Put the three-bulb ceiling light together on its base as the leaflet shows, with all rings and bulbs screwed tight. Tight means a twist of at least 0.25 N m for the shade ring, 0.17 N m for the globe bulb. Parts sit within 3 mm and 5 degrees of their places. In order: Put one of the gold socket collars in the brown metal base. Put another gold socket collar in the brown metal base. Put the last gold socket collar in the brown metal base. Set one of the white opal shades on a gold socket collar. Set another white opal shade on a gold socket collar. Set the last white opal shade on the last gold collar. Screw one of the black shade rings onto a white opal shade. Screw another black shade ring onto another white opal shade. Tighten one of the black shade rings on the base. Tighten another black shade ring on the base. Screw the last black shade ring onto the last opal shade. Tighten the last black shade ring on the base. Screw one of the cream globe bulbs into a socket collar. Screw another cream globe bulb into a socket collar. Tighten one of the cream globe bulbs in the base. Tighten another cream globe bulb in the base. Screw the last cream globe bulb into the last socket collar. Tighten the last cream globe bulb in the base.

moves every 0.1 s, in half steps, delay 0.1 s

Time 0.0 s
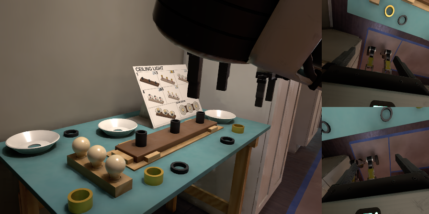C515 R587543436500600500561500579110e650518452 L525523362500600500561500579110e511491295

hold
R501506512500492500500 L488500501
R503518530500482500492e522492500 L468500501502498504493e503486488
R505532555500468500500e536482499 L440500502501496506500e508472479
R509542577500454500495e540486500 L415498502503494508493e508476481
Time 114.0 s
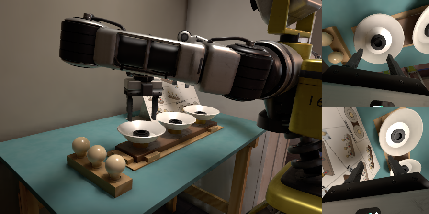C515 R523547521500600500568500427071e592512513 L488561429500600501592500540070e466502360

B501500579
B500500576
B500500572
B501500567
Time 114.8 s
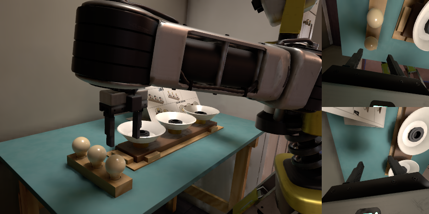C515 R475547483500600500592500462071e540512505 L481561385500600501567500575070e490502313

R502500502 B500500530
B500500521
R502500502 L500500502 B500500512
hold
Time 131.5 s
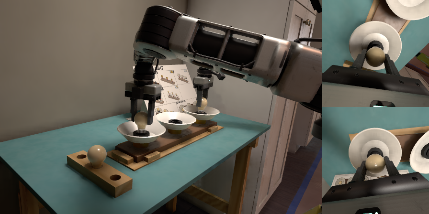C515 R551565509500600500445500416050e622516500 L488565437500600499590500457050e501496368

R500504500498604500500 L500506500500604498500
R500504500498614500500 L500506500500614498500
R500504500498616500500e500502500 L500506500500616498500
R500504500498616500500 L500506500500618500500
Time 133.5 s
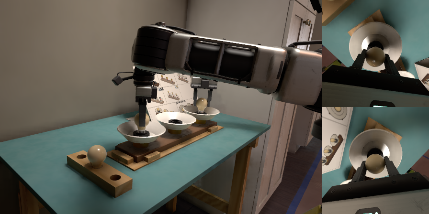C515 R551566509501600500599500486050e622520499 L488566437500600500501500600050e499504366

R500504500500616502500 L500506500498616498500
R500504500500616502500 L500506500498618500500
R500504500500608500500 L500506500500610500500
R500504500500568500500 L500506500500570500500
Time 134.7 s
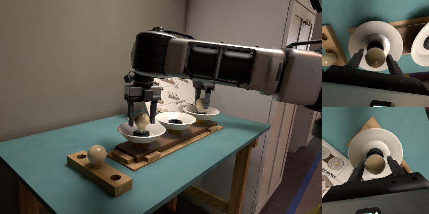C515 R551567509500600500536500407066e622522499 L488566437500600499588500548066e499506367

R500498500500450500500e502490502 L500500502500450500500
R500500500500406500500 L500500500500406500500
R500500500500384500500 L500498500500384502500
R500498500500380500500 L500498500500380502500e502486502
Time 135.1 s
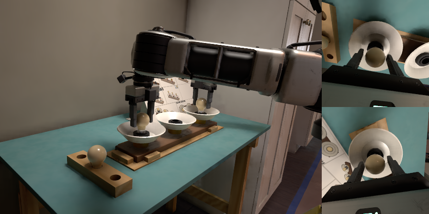C515 R551566509500600500574500433066e622521499 L488566437500600500557500582066e499506367

R500498500500380500500e500488502 L500500500500380500500
R500500500500380500500 L500500500500380500500
R500500500500380500500 L500500500500380500500
R500500500500380500500 L502500500500380500500
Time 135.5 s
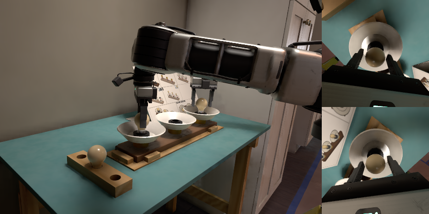C515 R551566509500600500599500517066e622519499 L488566437500600499471501596066e499504367

R500500500500380500500 L500500500500380502500
R500500500500380500500e500488502 L500500500500380502500
R500500500500380500500 L500500500500380502500
R500498502500380500500 L500498500500380500500
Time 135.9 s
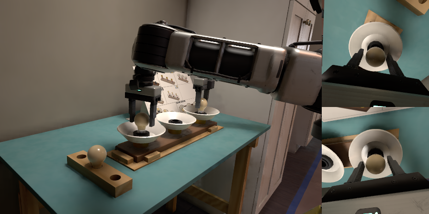C515 R551566509500600501548499588066e622518500 L488566437500600499407500537066e499503367

R500498500500380500500 L500498500502380500500
R500500500500380500500 L500500500500380502500e502486500
R500500500500380500500 L500500500500380502500
R500500500500380500500 L500498502500380500500
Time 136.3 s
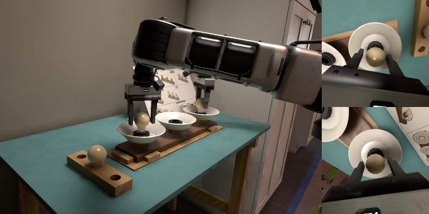C515 R551566509500600500461500592066e622518500 L489566437500600500413500450066e499501367

R500500500500380500500 L500500500500380500500
R500498500500380500500e502494500 L500498500500380500500
R500500500500380500500 L500498500500380500500
R500500500502384500500 L498500500500384500500
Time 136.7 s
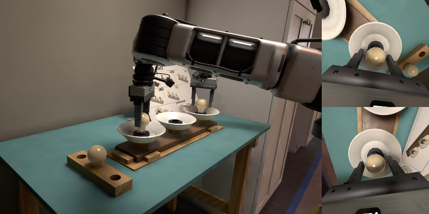C515 R551566509500600500404500527066e622517500 L489565437500600500485500401066e500499367

R500500500502406500500 L500502500500406500500
R500498500500434500477e504492500 L500500500500434500477
R500500500500464500500 L500500498500464500500
L500498500
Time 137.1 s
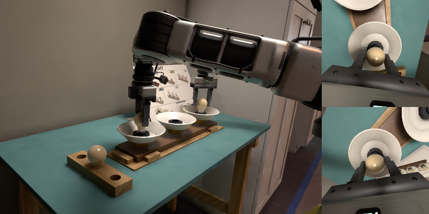C515 R551566509500600500406500466051e622516500 L488566437500600500546500411050e500498367

hold
R500500500500508500500 L500500500500508500492
R500500500500548500492 L500500500500548500500
R500500500500592500500 L500500500500590500500
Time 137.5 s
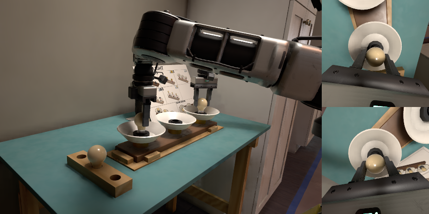C515 R551566509500600500405500470050e623516500 L488566437500600500542500409050e500498367

R500500500500610500500 L500500500500610500500
R500500500500614500500e500502500 L500500500500614500500
R500500500500614500500 L500500500500616500500e500506500
R500500500498614500500 L500500500500614500500
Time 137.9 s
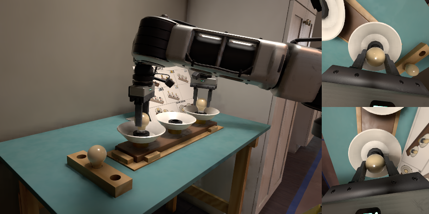C515 R551566509500600500413500549050e622517500 L488566437500600500463500407050e499500367

R500500500498614500500e500498500 L500500500500614500500
R500500500500616500500 L500500500500614500500
R500500500500616500500 L500500500500616500500
R500500500500614500500 L500500500500616498500
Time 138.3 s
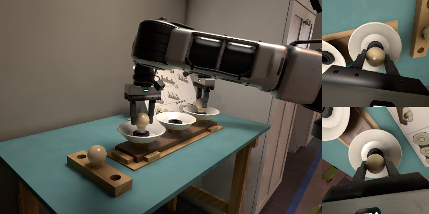C515 R551566509500600500480500598050e622517500 L488566437500600500406500467050e499501367

R500500500498614500500 L500500500500614498500
R500500500498614500500e500502500 L502500500500614498500e500500502
R500500498500614500500 L502500500500614498500
R500500498500616500500 L502500500498614498500
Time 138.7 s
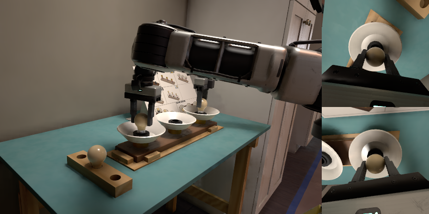C515 R551566509500600500552500585050e622518500 L488566437500600500409500541050e499503366

R500500498500616502500 L502500500498614498500
R500500498500614502500e502504500 L502500500498616498500
R500500498498614500500 L502500500498616498500
R500500498498614502500 L502500500498614498500
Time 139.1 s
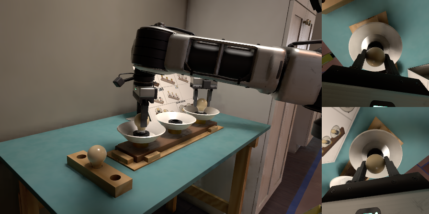C515 R551566509500600501600500506050e622519499 L488566437499600500482500598050e499504366

R500500498500614502500e504504500 L502500500498614498500
R498500498500614500500 L502500500498614498500
R498500498500614500500 L502500500498614500500
R498500498500606502500e502504500 L502498500498608500500
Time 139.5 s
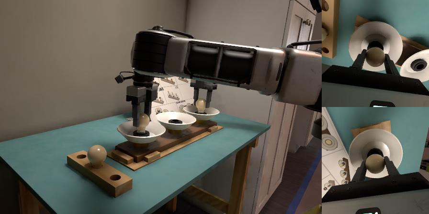C515 R551566509500600500570500428050e622520499 L488566437500600500562500579050e499506366

R498500500500568502500 L502498500498568500500
hold
L502498500500504500500
hold
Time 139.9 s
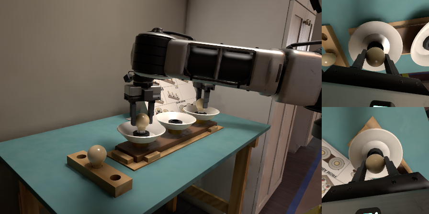C515 R551566509500600500535500407050e622521499 L488566437500600500588500548050e499506366

hold
R498500500500500500516 L502498500500500500516
hold
R500500500
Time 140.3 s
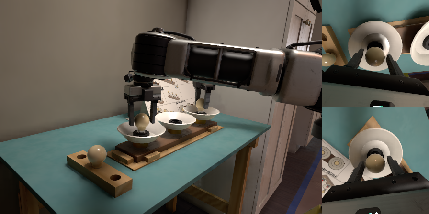C515 R551566509500600500535500406066e622521499 L489566437500600500588500547066e498506366

hold
R502500500500490500500 L498500500500490500500
R500500500500450500500 L498500500500450502500e502490504
R500500500500406500500 L500500500498406502500
R500500500500384500500e502492500 L500500500500384500500
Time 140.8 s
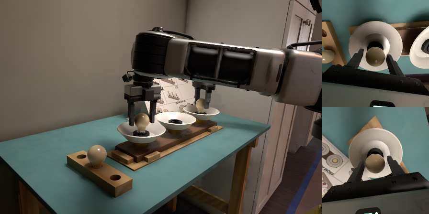C515 R551566509500600500550500413066e622521499 L488566437500600500580500560066e499506366

R500500500500380502500 L500500500500380500500
R500500500500380502500 L500502498500380500500
R500502500502380500500 L500502500500380500500
R500500500502380500500e500490502 L500498500500380502500
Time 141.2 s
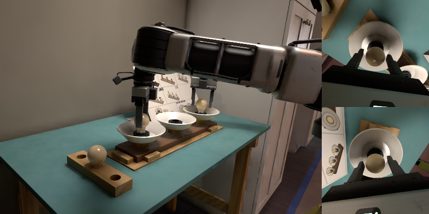C515 R551566509500600500599500483066e622520499 L488566437500600500504500600066e499504367

R500500500500380500500 L500498500500380502500
R500500502500380500500 L500500500500380500500
R500500500500380500500 L500502500500380500500
R500500500500380500500e498490502 L500500500500380502500
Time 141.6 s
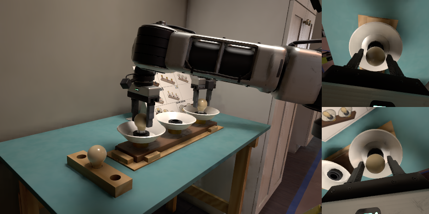C515 R551566509499600500575500567066e622519500 L488566437500600499424500565066e499503367

R500500500500380500500 L500500500500380502500
R500498500502380500500 L500500500500380500500e502488500
R500500500502380500500 L500498500502380500500
R500500500500380500500 L500498500500380502500
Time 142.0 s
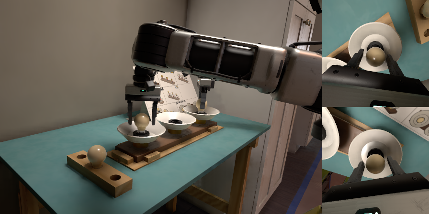C515 R551566509500600500494500600066e622517500 L488566437500600499402500482066e499502367

R500502500500380500500 L500502500500380502500
R500500500500380500500 L500500500500380500500
R502500500502380500500e498492502 L500500500500380500500
R500500500502380500500 L498500500500380500500
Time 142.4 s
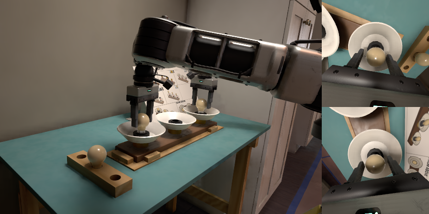C515 R551566509500600500418500558066e622518500 L489566437500600500453500412066e499500367

R500500500500384500500 L500500500500384500500
R500500500500406500500 L500500500500406500500e504484504
R500500500500434500477 L502500500500432500478
R500500500500464500500 L500498500500464502500
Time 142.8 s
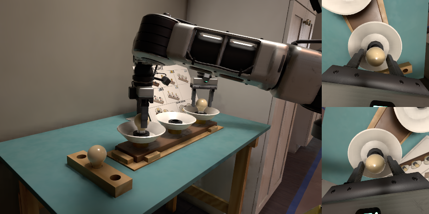C515 R551566509500600500402500480066e623517500 L488566437500600500533500406066e500498368

hold
hold
R500500500500508500492 L500500500500508500492
R500502500500548500500 L500500500500548500500
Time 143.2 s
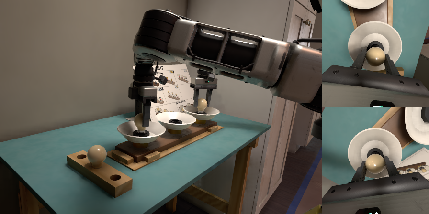C515 R551566509500600500407500464050e623516500 L488566437500600500547500412050e500497368

R500502500500590500500e502498500 L500500500500590498500
R500502500500610500500 L500500500500610498500
R500502500500614500500 L500500500500614500500
R500502500500614500500 L500500500500614500500
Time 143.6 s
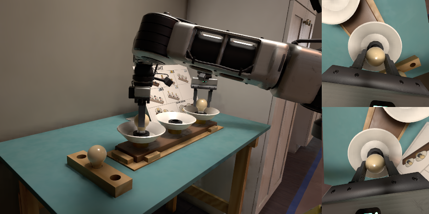C515 R551566509500600500402500519050e623516500 L488566437500600500494500400050e500499367

R500502500500614500500 L500500500500614500500
R500502500500616500500e498500500 L500500500500614500500
R500502500498616500500 L500500500500614500500
R500502500500614500500 L500500500500616500500
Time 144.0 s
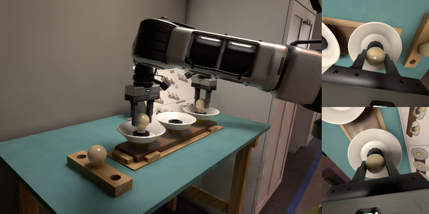C515 R551567509500600500450500587050e622518500 L488566437500600500421500439050e499501367

R500502500500614500500 L500500500498616500500
R500500500500614500500e498500500 L500500500498614500500
R500500500500614500500 L500500500500614498500
R500500500500616502500 L502500500500614498500
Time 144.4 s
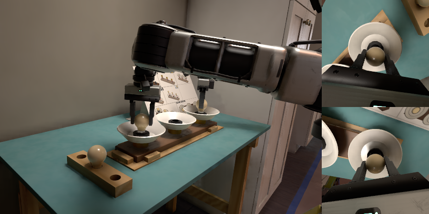C515 R551567509500600500533500595050e622518500 L488566437499600500402500520050e499503367

R500500500500616502500 L502500500500614498500e500500502
R500500500500614500500 L502500500500616498500
R500500500500614500500 L502500500498616498500
R500500500500614502500e504504500 L502500500498614498500
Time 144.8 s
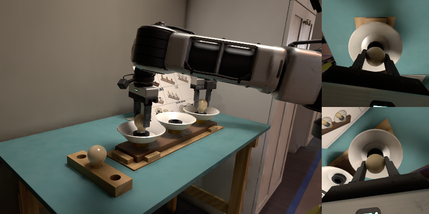C515 R551567509500600500593500537050e622520499 L488566437500600500451499587050e499504366

R500500500500614502500 L502500500498614498500
R500500500500614502500 L502500500498614500500
R500500500500616502500e502504500 L500500500498614500500
R500500500500616502500 L500500500498616500500
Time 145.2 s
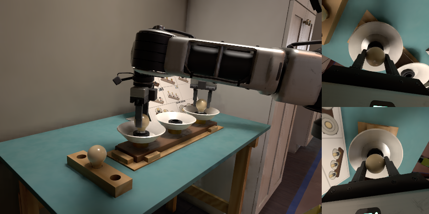C515 R551567509500600500589500454050e622521499 L488567437500600500534500594050e499505366

R500500500500606502500 L500500500498608500500
R500500500500566500500 L500500500498566500500
R500500500500524500500 L502500500500524500500
hold
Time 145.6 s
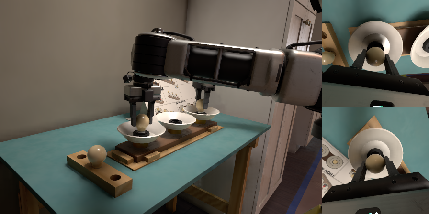C515 R551567509500600500537500407050e622522499 L488567437500600500587500549050e499507366

hold
R500500500500500500516 L500500500500500500516
hold
hold
